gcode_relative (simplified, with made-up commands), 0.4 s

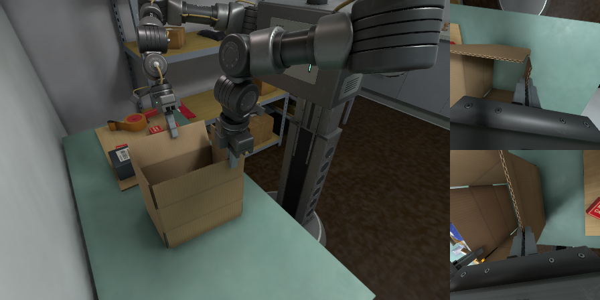R 542 -104 259, 8 46 -89, -14 -87 -46, 3. L 490 129 267, -2 -9 -100, 16 98 -9, 3. Base. Camera 797 509 695, -47 -63 -62, -79 61 -2

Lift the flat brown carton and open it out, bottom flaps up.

T1 G91 G1 X-7.2 Y0.5 Z-2.7 A-0.2 B-0.1 C-0.1 S50.0
T2 G91 G1 X7.0 Y-2.8 Z-2.1 A2.1 B0.2 C-0.4 S43.2
